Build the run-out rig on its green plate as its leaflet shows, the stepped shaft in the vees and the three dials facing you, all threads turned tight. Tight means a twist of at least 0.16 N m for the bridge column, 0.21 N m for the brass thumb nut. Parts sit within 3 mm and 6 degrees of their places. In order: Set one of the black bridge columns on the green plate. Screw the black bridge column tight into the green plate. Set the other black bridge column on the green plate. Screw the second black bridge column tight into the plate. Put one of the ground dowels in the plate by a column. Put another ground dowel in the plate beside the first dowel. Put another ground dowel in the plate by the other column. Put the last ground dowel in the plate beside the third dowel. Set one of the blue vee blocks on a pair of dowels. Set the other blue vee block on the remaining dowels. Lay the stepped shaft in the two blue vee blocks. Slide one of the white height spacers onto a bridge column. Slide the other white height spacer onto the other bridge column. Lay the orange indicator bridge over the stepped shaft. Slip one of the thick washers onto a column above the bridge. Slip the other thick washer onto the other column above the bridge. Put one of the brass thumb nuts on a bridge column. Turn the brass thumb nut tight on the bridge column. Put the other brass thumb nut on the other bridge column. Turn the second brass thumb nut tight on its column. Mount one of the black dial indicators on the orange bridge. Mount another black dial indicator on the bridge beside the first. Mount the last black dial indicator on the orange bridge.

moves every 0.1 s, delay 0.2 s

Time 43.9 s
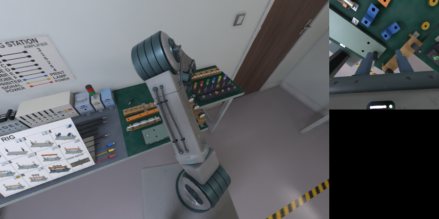C552 R531647391500600499535501594050e501542322 E491552

R486506537500451501500
R486506538500451500500e509519523
R486506537500451500500e508521523
R486507536500450500500
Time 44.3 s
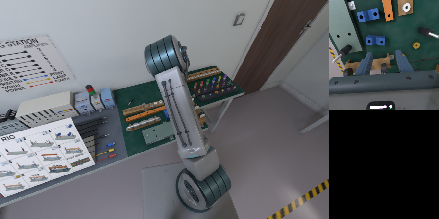C552 R525650407500600499462501593050e507547332 E491552

R486507537501450500500
R486506537501451500500
R486506536500452500500
R487508534500455500500
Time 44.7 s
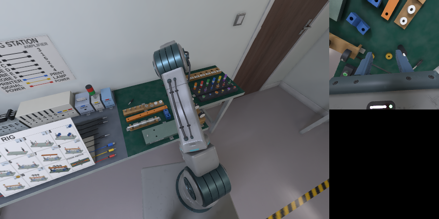C552 R519652422500600500410500543050e511557343 E491552

R489510530500460500500
R492511521500471501500
R495512512500483501500
R498508505501493500500
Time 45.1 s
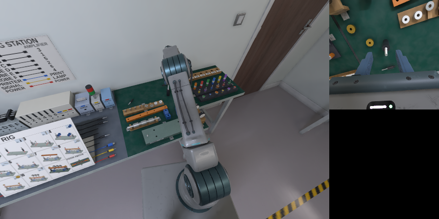C552 R514656437500600499402500478050e516571353 E491552

R499503502501498500500
R500500500
hold
R500502500
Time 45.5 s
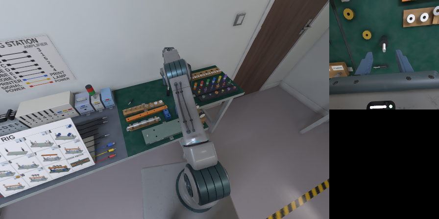C552 R513659440500600500407500463050e517577355 E491552

R500509499
R501519499
R501527499
R500530499
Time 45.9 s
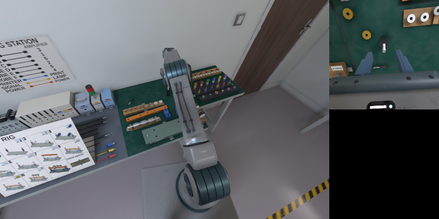C552 R513661440500600500407500463050e517577356 E491552

R500531499
R501530500
R501526500
R500519500
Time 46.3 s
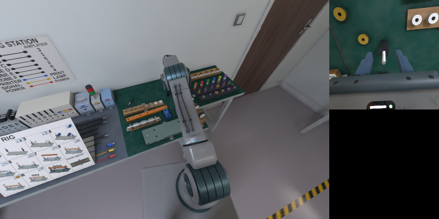C552 R513673440500600500407500463050e517583358 E491552

R500509500
R500503500500500500460
R500500500500500500460
R500500500500500500460
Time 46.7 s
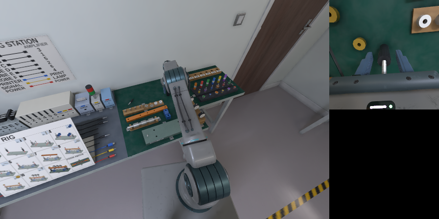C552 R513681440500600500407500463050e517587359 E491552

hold
R500497500
R500487499500498500500e496492497
R498474495500494500500
R494464484500483500500
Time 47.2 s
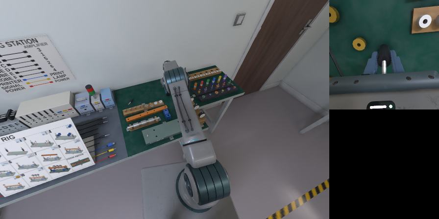C552 R513681440500600500407500463026e517587359 E491552

R490461473500470500500
R487468464500459500500
R485479458500452499500
R484490455499449499500
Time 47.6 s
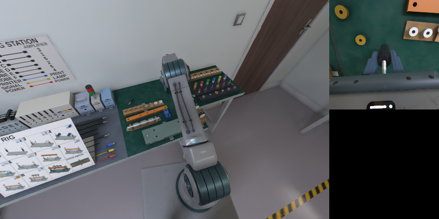C552 R511671435500600500415500447026e515573353 E491552

R484495454499449500500
R484499455499449500500
R484500455500448500500
R483502454500448500500
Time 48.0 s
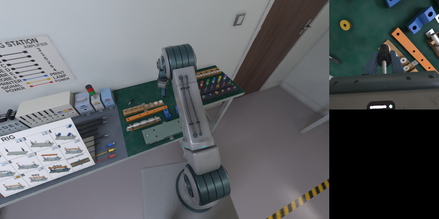C552 R504663415500600500480500402026e517555343 E491552

R484502454499448500500e506481483
R484501455499448500500
R484501455500448500500
R485501455500449500500
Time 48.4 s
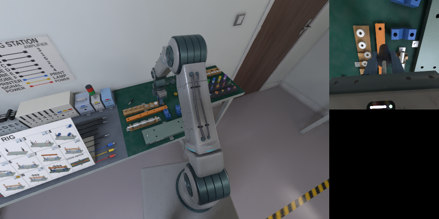C552 R497664396500600500554500416026e521545335 E491552

R485502455499449500500
R484502455499449500500
R484502455500449500500
R484501454500448500500
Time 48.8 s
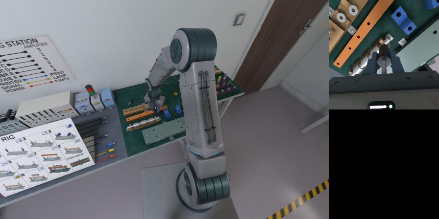C552 R490665376500600500597500477026e523540330 E491552

R484502455499449500500e498493491
R485503457499452500500e502498498
R487505462499457500500e508503506
R491508473500469501500e505507510
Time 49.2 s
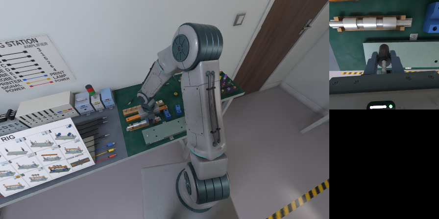C552 R484666357501600500586499552026e524536326 E491552

R494511484500482501500e498507508
R497508493499492500500
hold
R501499500
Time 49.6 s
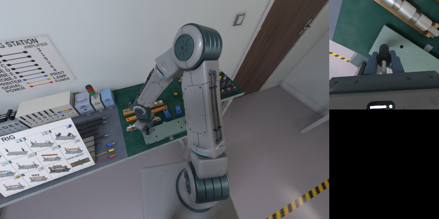C552 R480670346500600501554499584026e525538328 E491552

hold
hold
R500501501
R499503501501500500500
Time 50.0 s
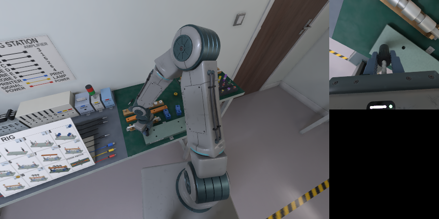C552 R479671345501600500550500586026e525539329 E491552

R499505501
R500505500
R500505500
R500505500
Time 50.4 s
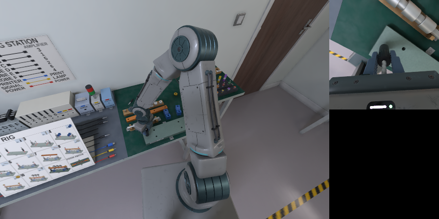C552 R479672345501600501550499586026e523540330 E491552

R500505500
R500503500
hold
hold
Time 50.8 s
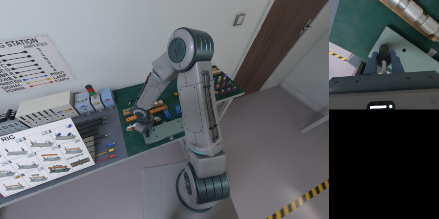C552 R479675345501600501550499586026e522541331 E491552

R500502500500525500500
R500502500500549500500
R500502500500559500500
R500502500500560500500
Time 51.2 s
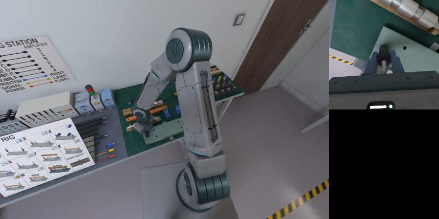C552 R479675345501600500570499572026e520541330 E491552

R501502500500561500500
R501502500500561500500
R501502500500561500500
R501502500500560500500e479498486
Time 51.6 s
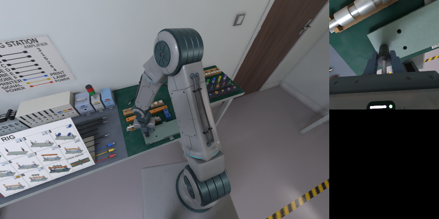C552 R479675345501600500600499503026e513538325 E491552

R501502500500560500500
R501502500500561500500
R501502500500561500500
R501502500500561500500
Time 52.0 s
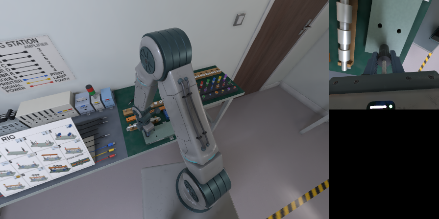C552 R479675345500600500557500418026e506537319 E491552

R501502500500560500500
R501502500500560500500
R501502500500561500500
R501502500500561500500
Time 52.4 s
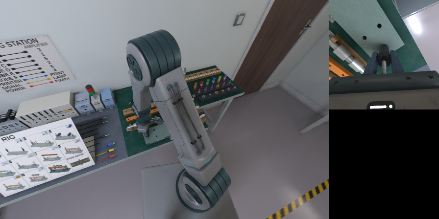C552 R478675345500600499473499404026e500537314 E491552

R501502500500561500500
R501501500500561500500
R501501500500560500500
R501501500500560500500
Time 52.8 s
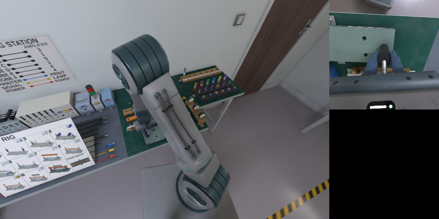C552 R478675344500600499408499461026e493537309 E491552

R501501500500560500500e479508485
R501501500500561500500
R501501500500561500500
R501501500500560500500
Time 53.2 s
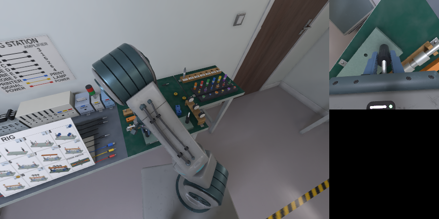C552 R478675344499600499411500546026e486539303 E491552

R501501501500560500500
R501501501500560500500
R501501501501560500500
R501501501501561500500
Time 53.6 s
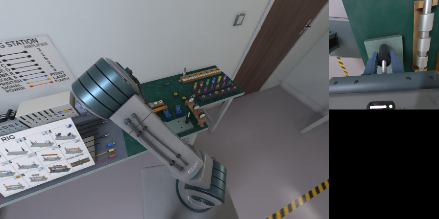C552 R478675344499600499469501595026e478543296 E491552

R502501501500561500500
R502501501501560500500e480517485
R502501501501560500500
R502501501501560500500
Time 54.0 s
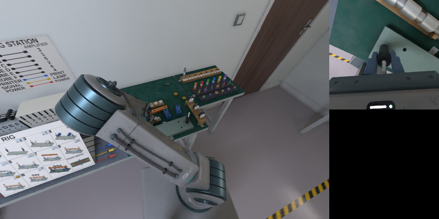C552 R478676344499600499563502578026e471548291 E491552

R502501501500560500500
R502501501500556500500
R502501501500536500500
R502501501500514499500
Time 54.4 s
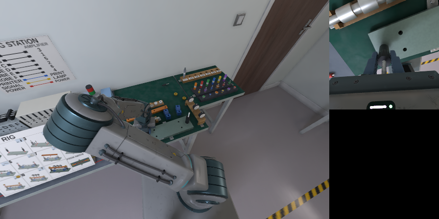C552 R478676344499600499600501501026e464554285 E491552

Re497505498
hold
hold
R500499500500500500500
